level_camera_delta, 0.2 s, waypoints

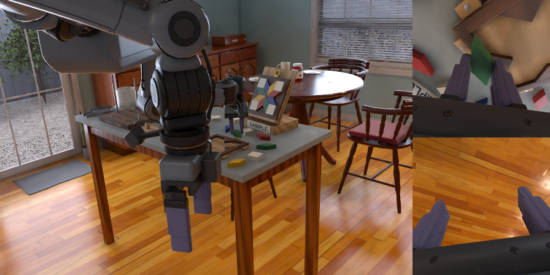R -42 327 532, 0 100 0, 28 0 96, 94. L 92 540 1575, 1 97 23, -100 1 2, 30. Base. Camera 607, -2 34 94, 100 7 0

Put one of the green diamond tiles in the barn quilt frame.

R499500500 L500500500500500500470 B452495500
